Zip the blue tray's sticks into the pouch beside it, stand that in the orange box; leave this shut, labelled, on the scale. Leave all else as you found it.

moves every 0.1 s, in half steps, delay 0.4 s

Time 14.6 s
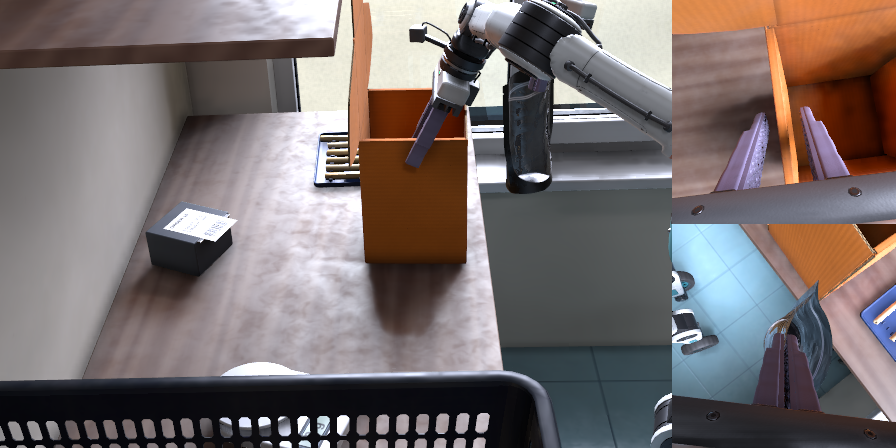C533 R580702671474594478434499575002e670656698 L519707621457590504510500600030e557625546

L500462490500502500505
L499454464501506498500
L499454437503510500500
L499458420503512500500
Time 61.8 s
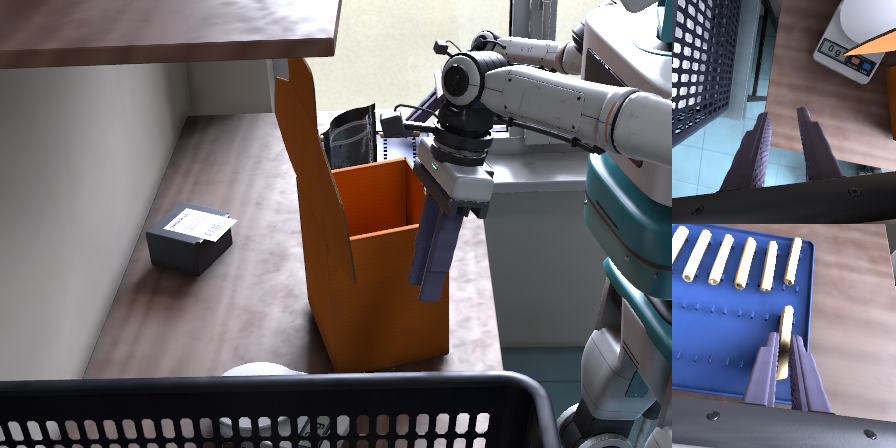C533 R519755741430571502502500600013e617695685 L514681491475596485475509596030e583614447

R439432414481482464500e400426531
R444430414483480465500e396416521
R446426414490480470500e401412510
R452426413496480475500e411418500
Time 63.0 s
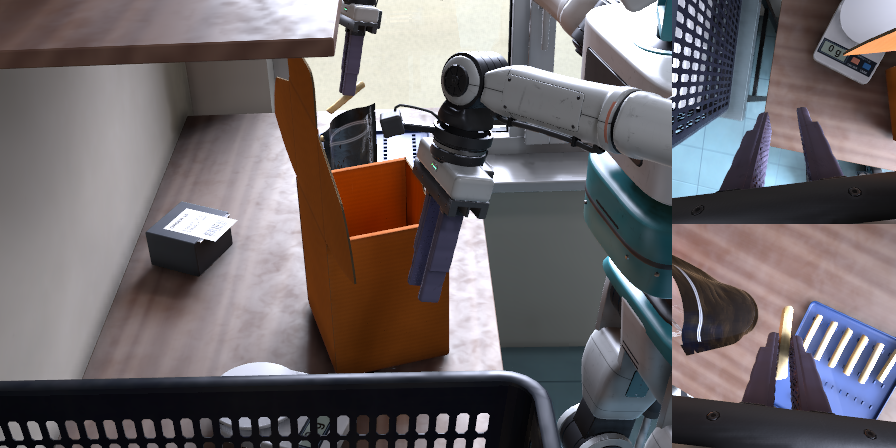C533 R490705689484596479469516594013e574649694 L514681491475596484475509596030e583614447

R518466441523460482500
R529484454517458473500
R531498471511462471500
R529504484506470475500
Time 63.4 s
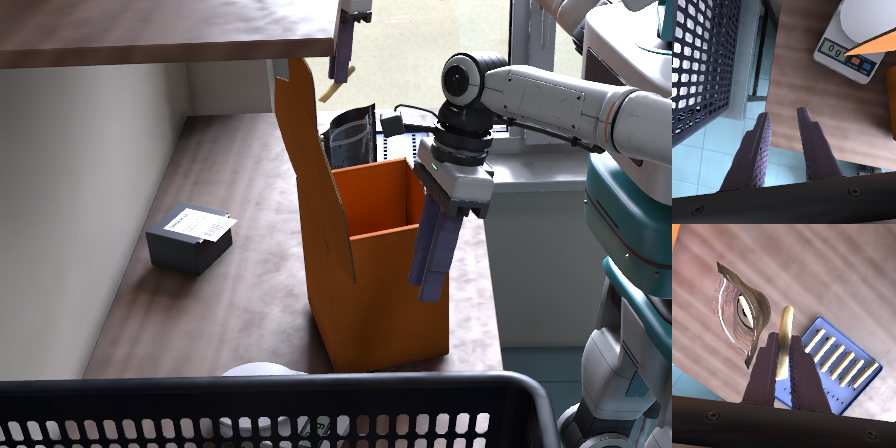C533 R488691672487599497451497587013e567642690 L515681490475596484475509596030e583614447

R517504493502484487500
R506502499501496496500
hold
R500500500
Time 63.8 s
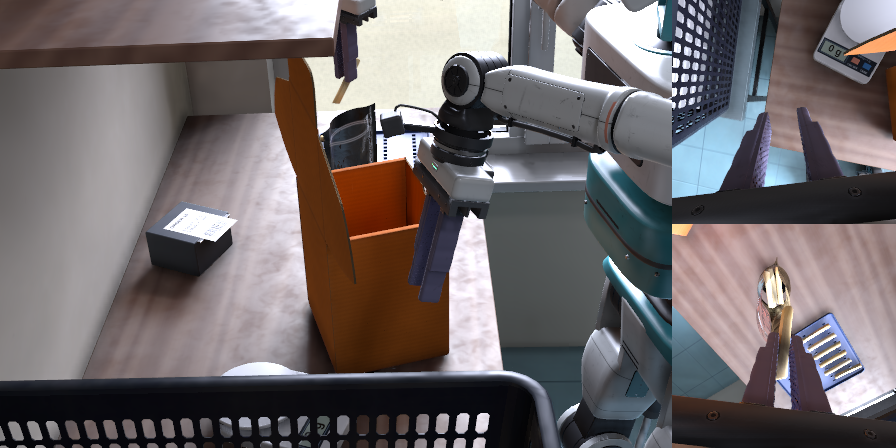C533 R493686661504599510426496567013e558634683 L515681490475596485475509596030e583614447

R500502500
R500514500
R498528499
R496552495e500508503
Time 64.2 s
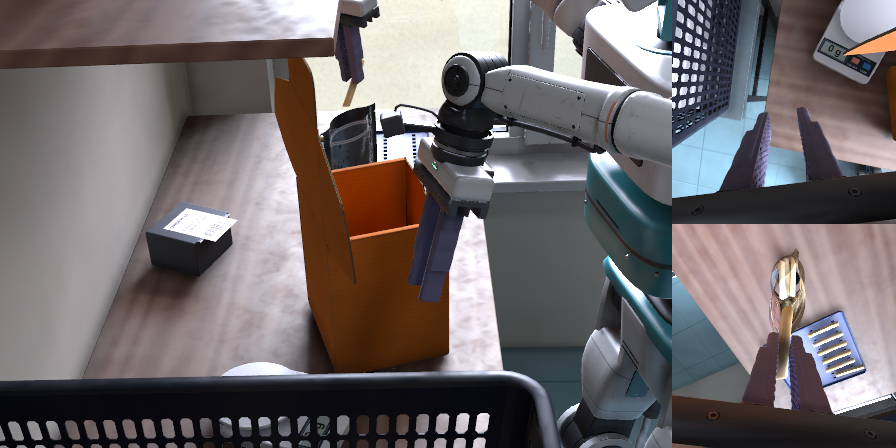C533 R495687661509599512421500562013e557634682 L515681491475596485475509596030e583614447

R496574492500502500500
R497582493
R498584496
R500582500
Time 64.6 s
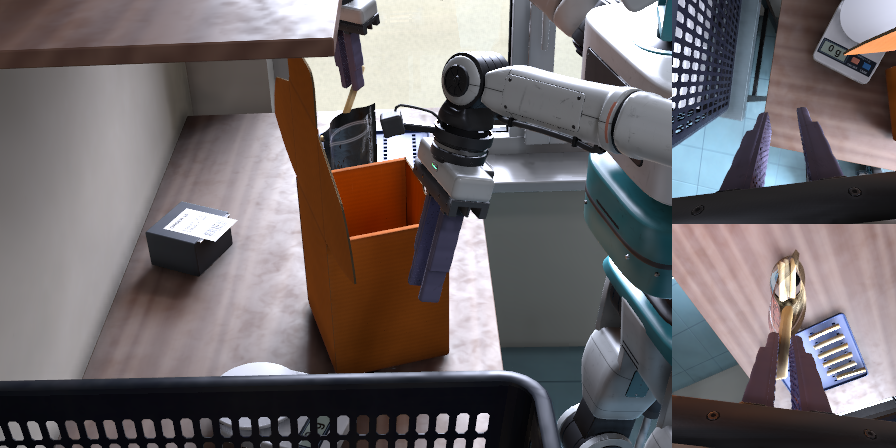C533 R495691660509599512421500562013e557635683 L515681491475596485475509596030e583614447

R502580504499502502500
R504576505
R505568506
R505548506
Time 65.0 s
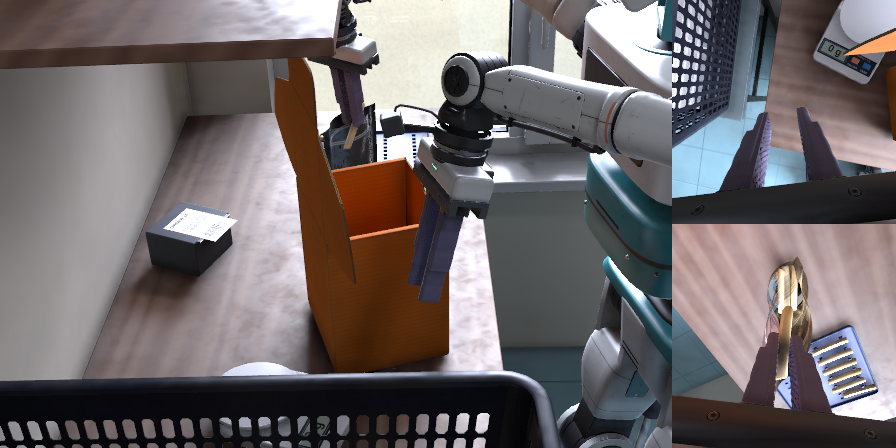C533 R494710659510599512422500562013e556639683 L515681491475596485475509596030e583614447

R504530505500500500504
R502514501
hold
hold
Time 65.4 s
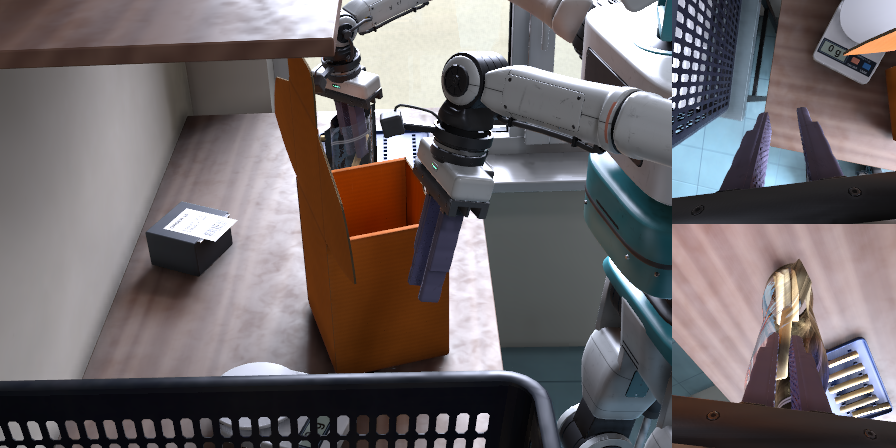C533 R495726660509599512422500563013e555644684 L515681491475596485475509596030e583614447

hold
hold
R500498500
R498484499
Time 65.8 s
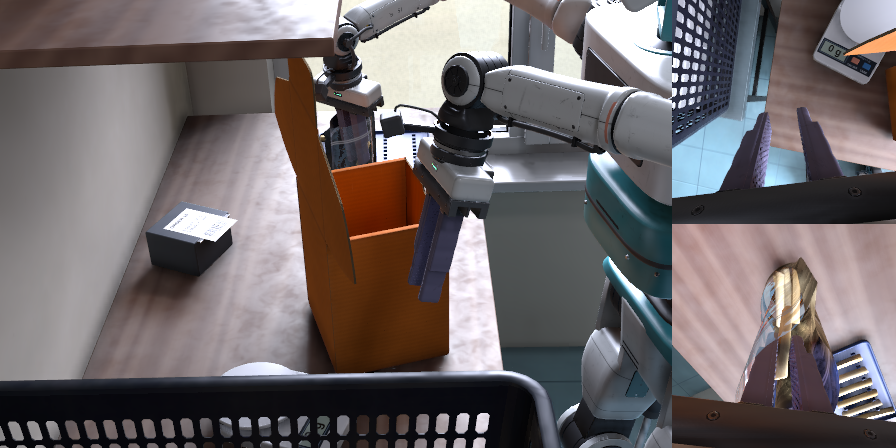C533 R496729661509599512422500563017e555646684 L515681490475596485475509596030e583614447

R496466495
R494438491
R493412490
R491396489
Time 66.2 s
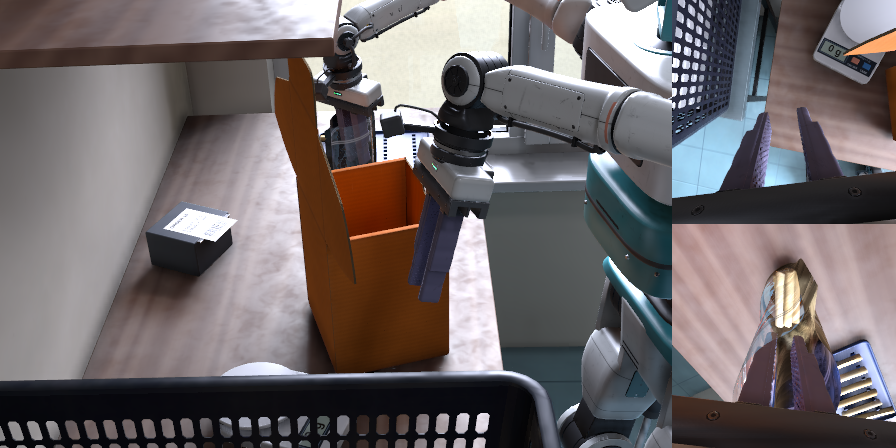C533 R495727660509599512422500563017e556645684 L515681491475596485475509596030e583614447

R490390490498500499506
R489396505490502503500
R490412525480506508500
R487456552476516512500
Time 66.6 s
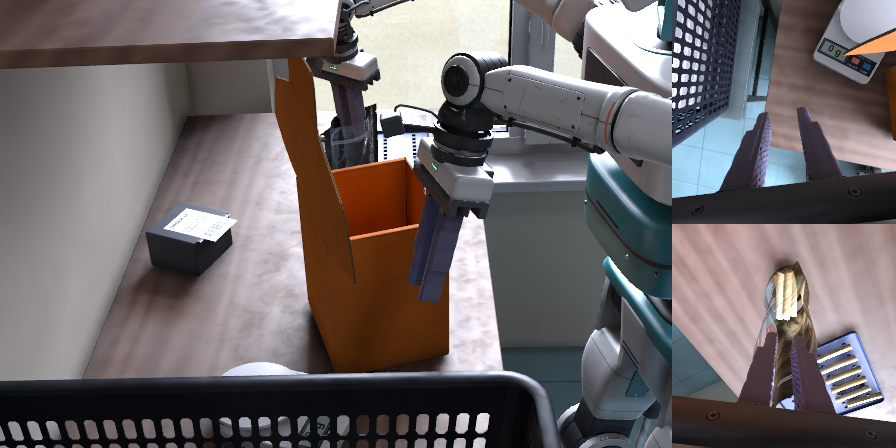C533 R494712659509599511423500563017e556642684 L515681491475596485475509596030e583614447

R481502570477528518500
R476544584481538519500
R474568587485544521500
R478580581488544523500
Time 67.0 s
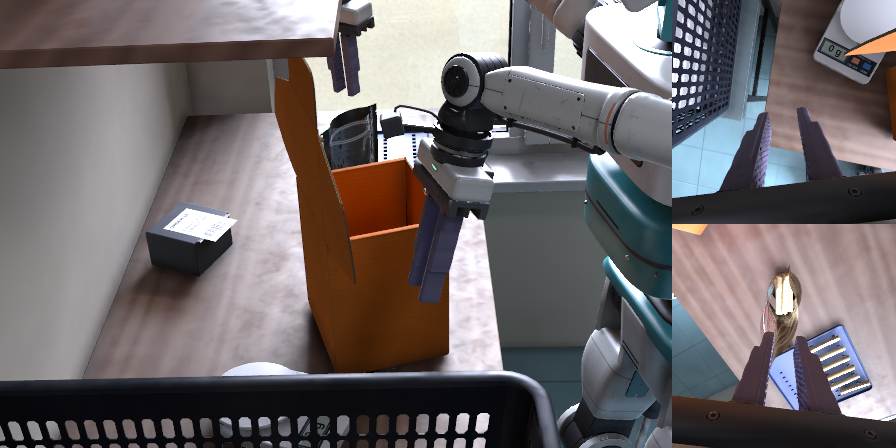C533 R491691664503600498426504568023e559639686 L515681490475596485475509596030e583614447

R484584573490544527500
R490590562492542531500
R496594554493538534500
R503598544492536539500e594560514
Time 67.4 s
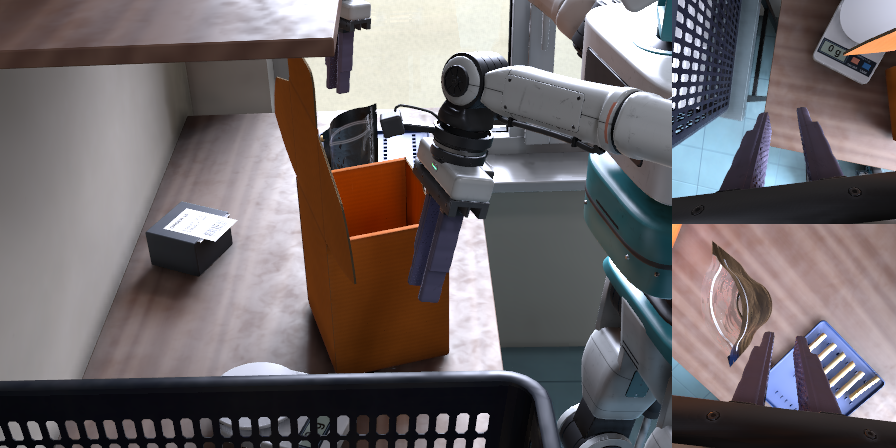C533 R486704682485598487450504587023e571649693 L514681491475596485475509596030e583614447

R510602534493536540500e601560507
R512602521497534542500e589542500
R518594513498530540500e567508499
R516570505498520533500e537492500
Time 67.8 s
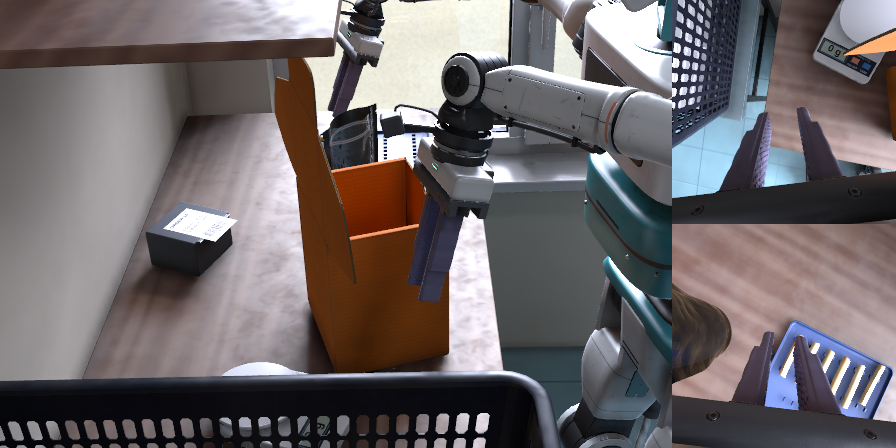C533 R485722694461591489475501597023e584657697 L515681490475596485475509596030e583614447

R513544499498512520500e513496499
R505520496499504509500e503500500
R501506498500500503500e500500500
Re497500500
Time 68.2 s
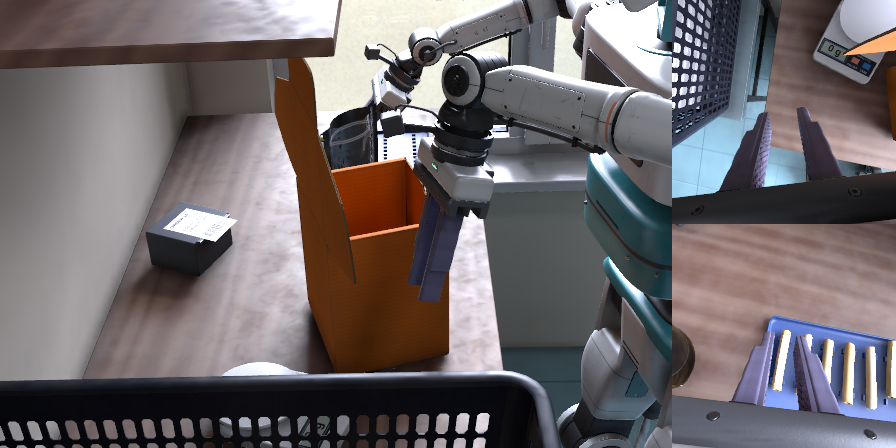C533 R488743699434575500499499600023e602665697 L515681491475596485475509596030e583614447

hold
hold
R502516501e486488502
R504534505e473484503
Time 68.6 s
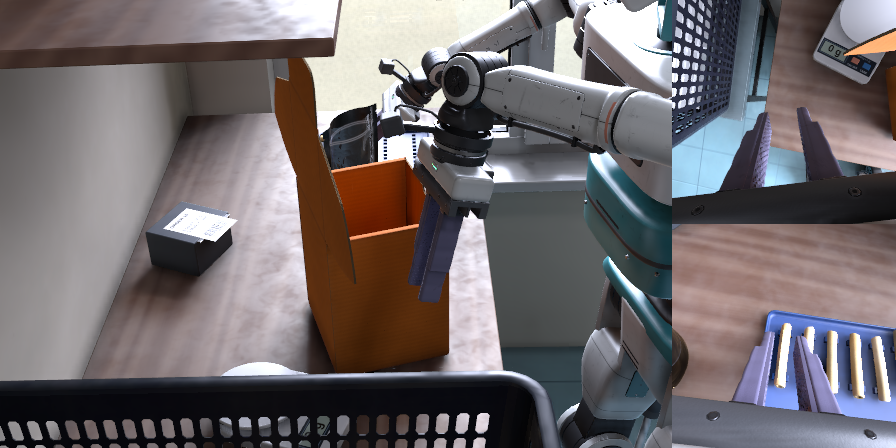C533 R489747699429571502503500600023e604665697 L515681491475596485475509596030e583614447

R502542504e472490502
R500538503e473498500
R502528501e483500500
R500516500500500500489e488504499
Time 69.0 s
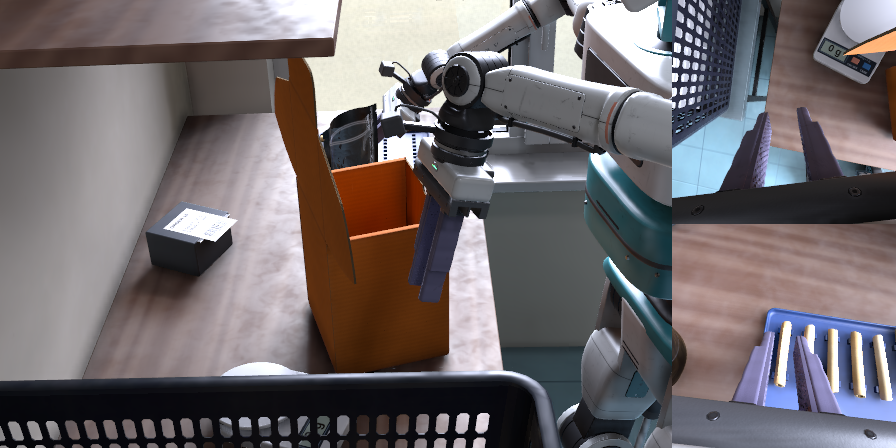C533 R490751699429571502502500600023e601663698 L515681490475596485475509596030e583614447

R501510498e496506499
Re500502500
hold
hold
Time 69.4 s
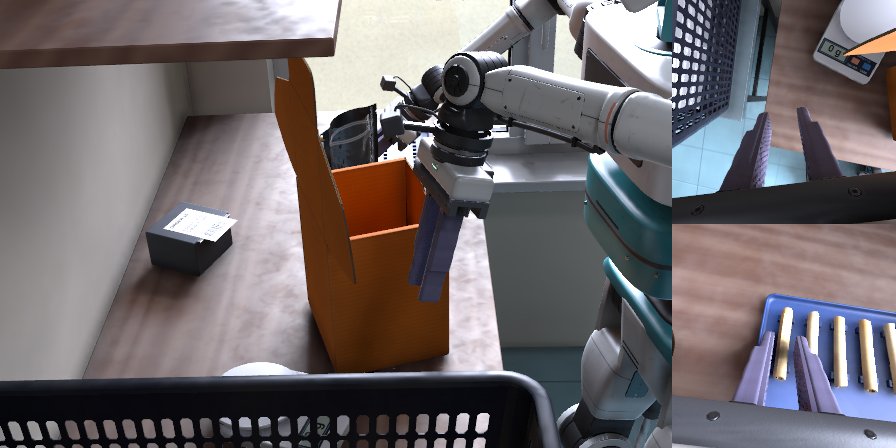C533 R490757699429571502502500600023e597662698 L515681491475596485475509596030e583614447

hold
R499496502
R499472502
R496442502502500497500e523482502
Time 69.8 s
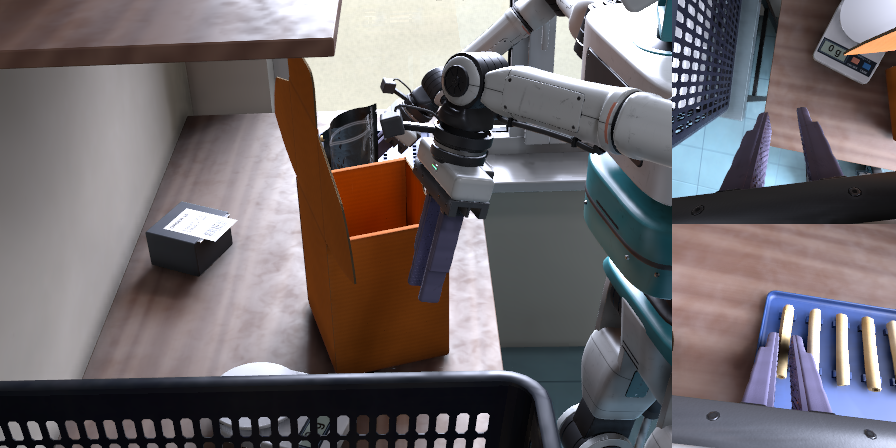C533 R490758699429571502502500600013e596663698 L515681490475596485475509596030e583614447

R487418508510502490500
R472398514516504485500
R460390521522508479500
R455388524528508476500
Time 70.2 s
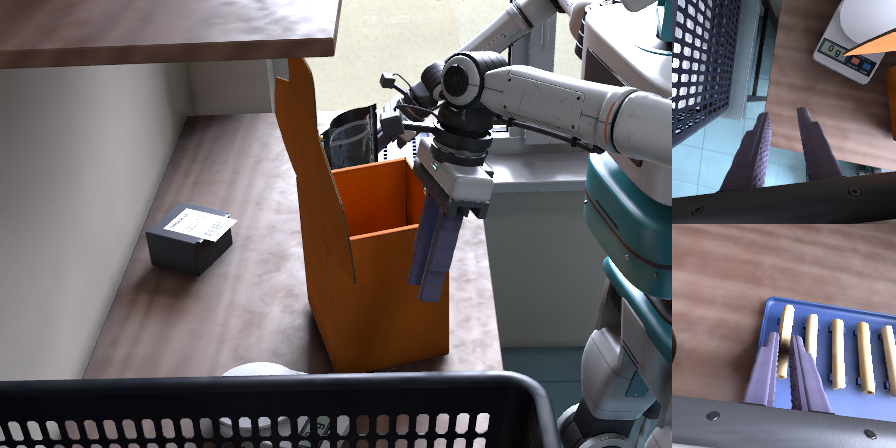C533 R490753700430571502503500600013e597662698 L514681491475596485475509596030e583614447

R454386526529510474500
R454386526529510474500
R453384528529508474500
R456382527528504478500
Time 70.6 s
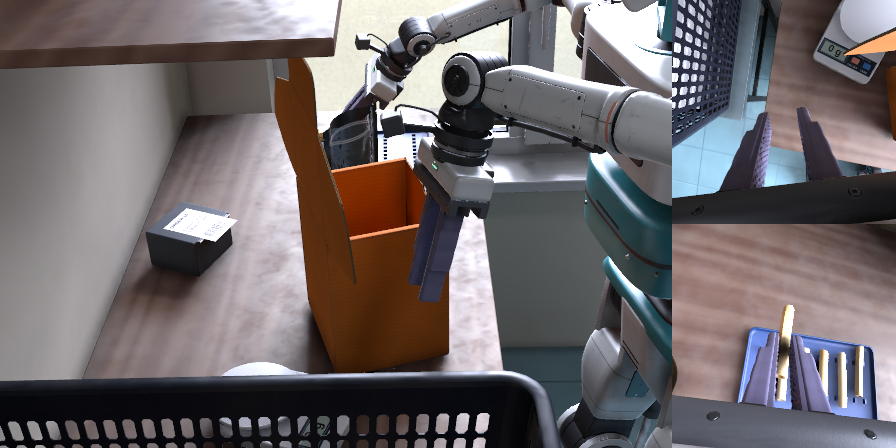C533 R483731703440578515505485599013e598659698 L515681491475596485475509596030e583614447

R457382525519492491500
R463390517508478503500
R491424481499468494500
R523462438496460478500
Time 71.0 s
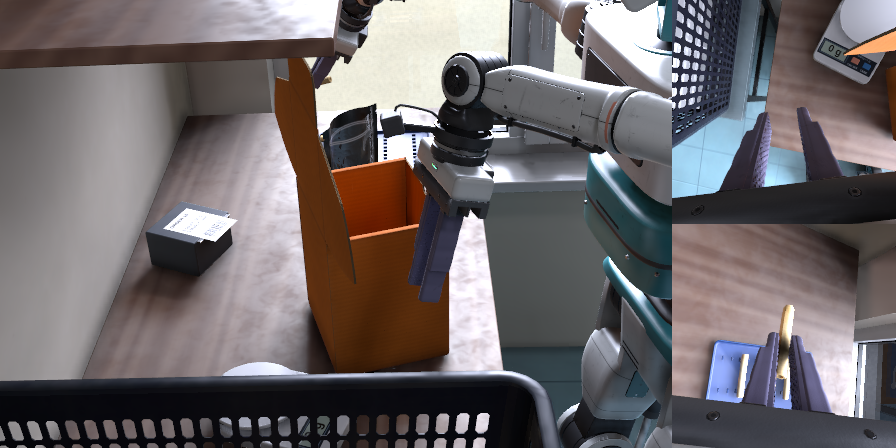C533 R473705709457583535505464593013e579655696 L515681491475596484475509596030e583614447

R547490405494458464500e484480491
R562506387496458455500e477478488
R570510380496458450500e464478481
R573514380496460448500e456478475
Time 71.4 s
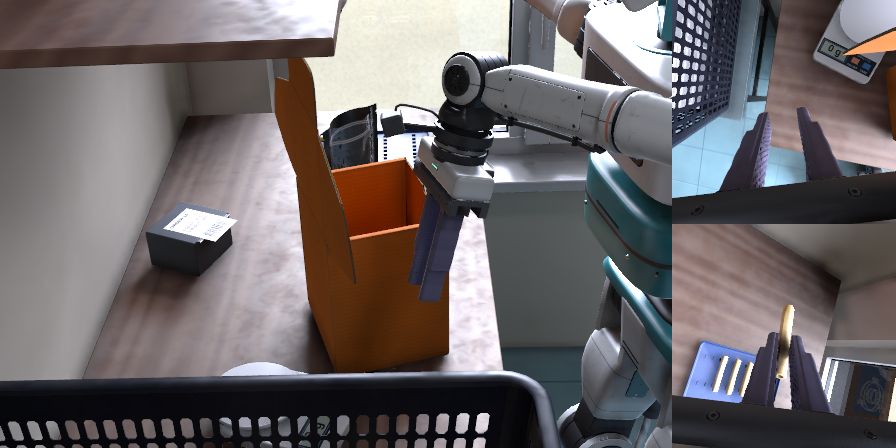C533 R469685707456585530486461591013e570651693 L515681491475596484475509596030e583614447

R572512384495460449500e456478473
R566510395495464452500
R549506422497472463500
R531504451498482476500
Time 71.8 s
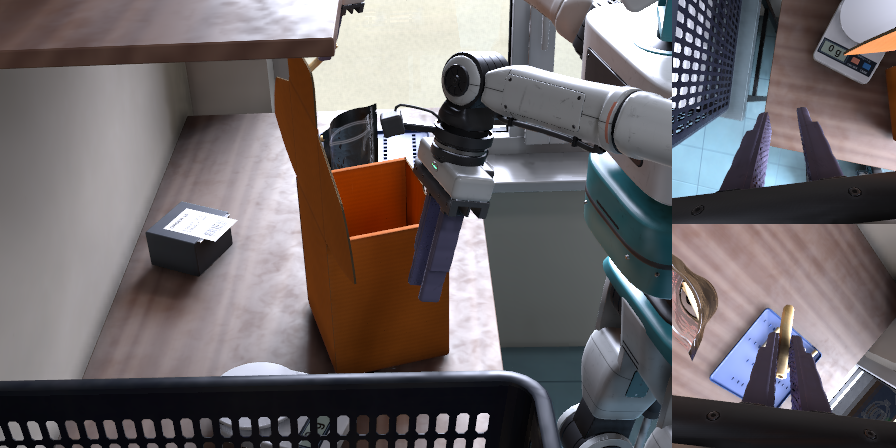C533 R482685683480597516446475580013e565647690 L515681491475596485475509596030e583614447

R518504476
hold
R500502500498500499500
hold
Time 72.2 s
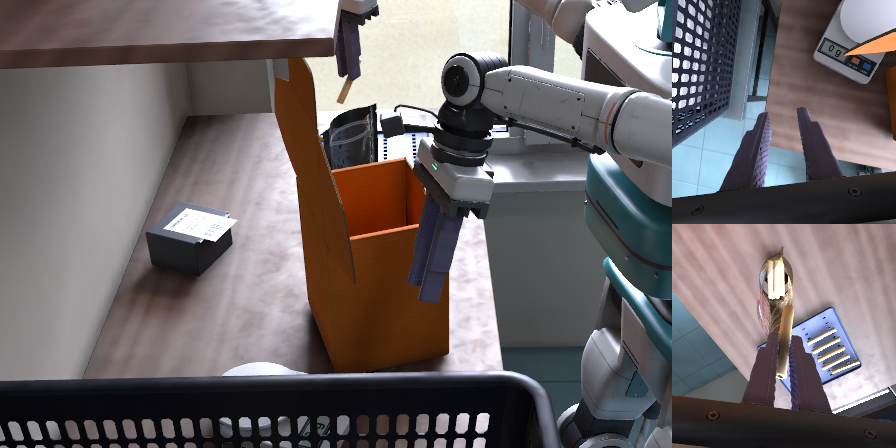C533 R494686663506599512423497564013e556643684 L514681490475596485475509596030e583614447

hold
R501510498
R500522497
R497540498500502500500
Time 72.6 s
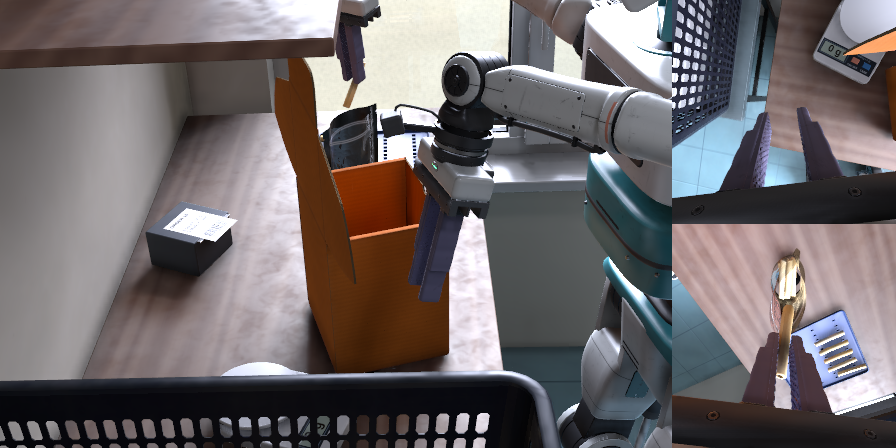C533 R496687661509599511422500563013e555643683 L515681491475596485475509596030e583614447

R495558496
R495568494500502500500
R496572495
R497574498
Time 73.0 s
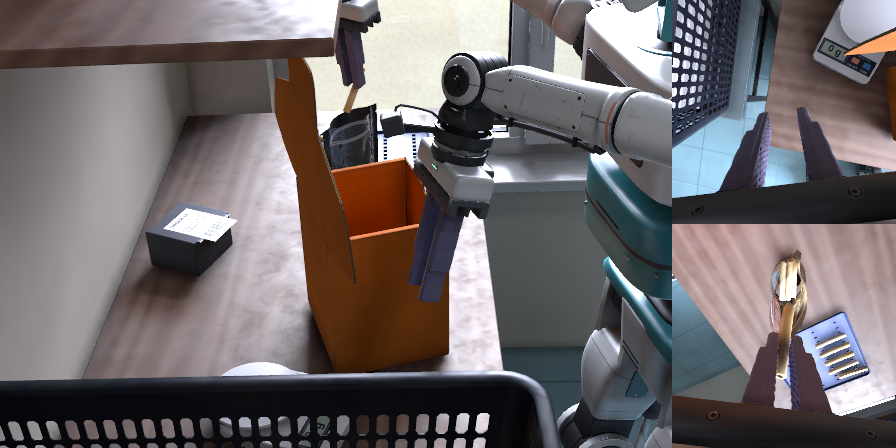C533 R495690660509599511422500563013e555643683 L515681490475596485475509596030e583614447

R500572500
R503568502500502500500
R505566504
R504560505
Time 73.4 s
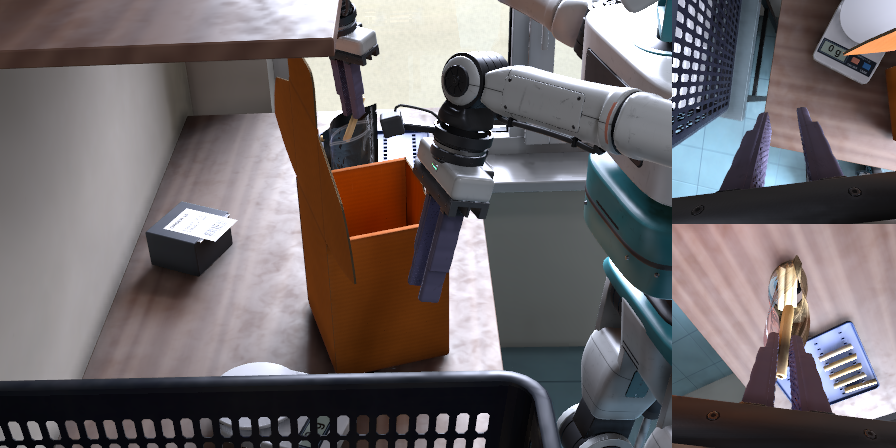C533 R494706659510599511423500564013e555648684 L515681490475596485475509596030e583614447

R504552505e505508504
R504538505e503504502
R503524502499500502504e502504501
R502510501e502502501
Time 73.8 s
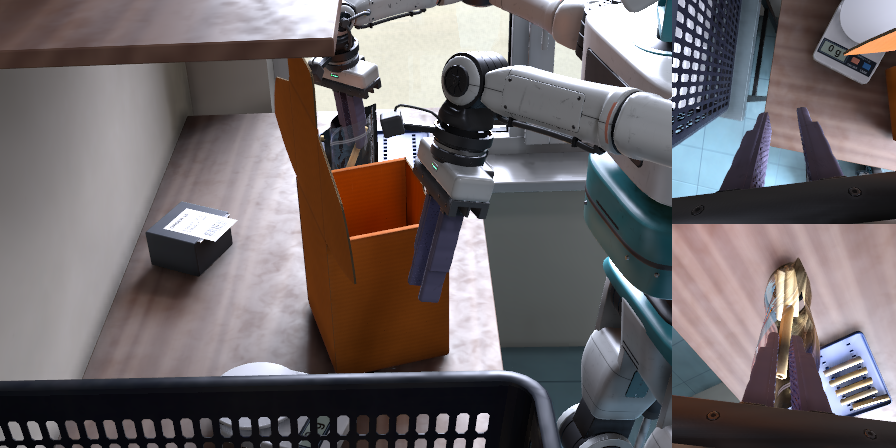C533 R495721660510599511424500565013e556652685 L515681490475596485475509596030e583614447

R500502500
hold
R500496500
R498484499
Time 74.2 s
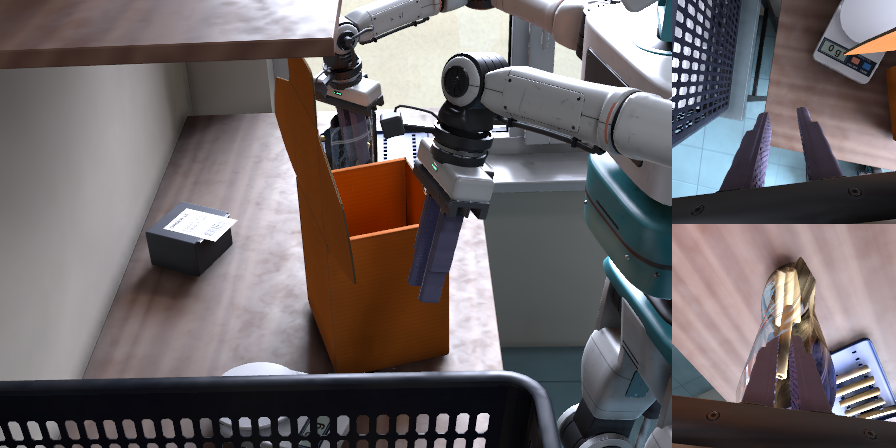C533 R496729661510599511424500565013e556654686 L515682490475596485475509596030e583614447

R495464496
R493434493
R491408489
R489392487
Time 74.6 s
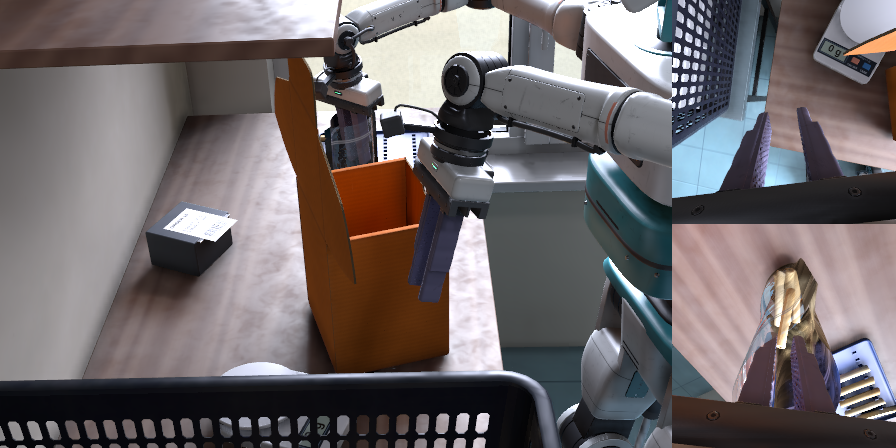C533 R496728661510599511424500565017e557653686 L515681491475596485475509596030e583614447

R484388491500500503506
R463398510497500518500
R439414533494502535500
R432430552488506548500
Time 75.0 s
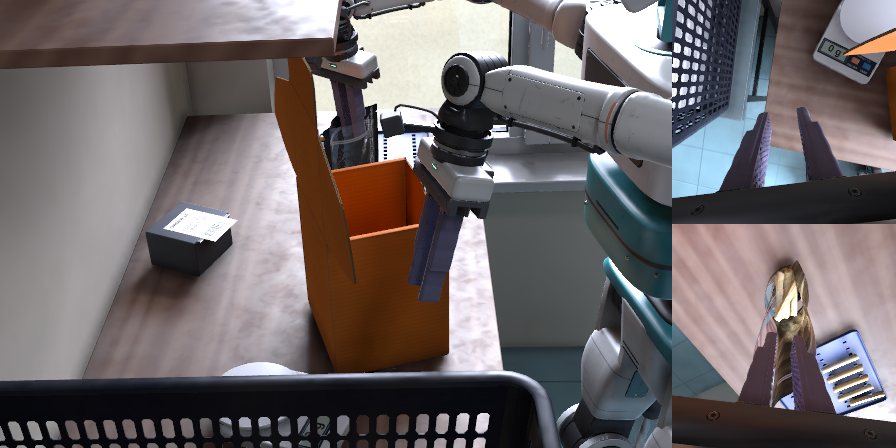C533 R494708658509599511424500565017e555649684 L515681491475596485475509596030e583614447

R443442562482510551500
R479460566476516547500
R517478565469524539500
R551498562464530533500
